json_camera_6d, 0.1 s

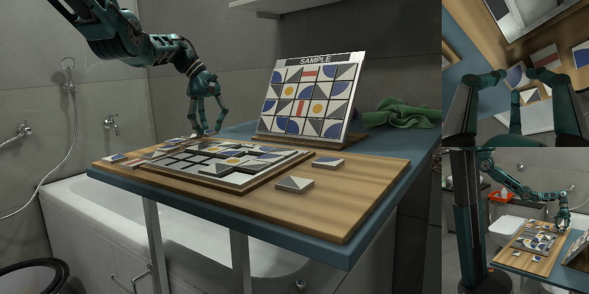R -38 -59 903, 11 95 28, -97 5 22, 43, tips 0 -27 153, 26 15 152, -28 16 153. Base. Camera 211, -8 -97 -24
{"arm": {"position": [-0.038, -0.059, 0.903], "rotation": [-0.199, 0.295, -0.934, -0.973, 0.052, 0.224], "gripper": 0.043, "thumb": [0.000, -0.027, 0.153], "index": [0.026, 0.015, 0.152], "middle": [-0.028, 0.016, 0.153]}, "base": [0.000, 0.000, 0.000]}

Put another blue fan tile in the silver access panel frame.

{"arm": {"position": [-0.045, -0.064, 0.864], "rotation": [-0.192, 0.283, -0.940, -0.975, 0.051, 0.214], "gripper": 0.028, "thumb": [0.000, -0.021, 0.150], "index": [0.021, 0.012, 0.150], "middle": [-0.020, 0.011, 0.150]}, "base": [0.000, 0.000, 0.000]}
